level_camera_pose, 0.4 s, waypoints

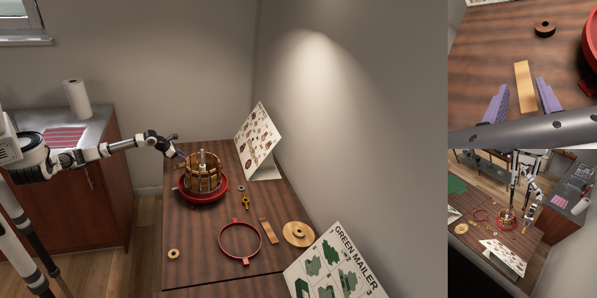R -207 883 1203, 66 70 27, 38 0 -93, 44. Base. Camera 1730, 1 57 82, 100 -2 0
R448721551566570527538500407044 B500500500

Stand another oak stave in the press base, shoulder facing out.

R448731551566570527537500407044
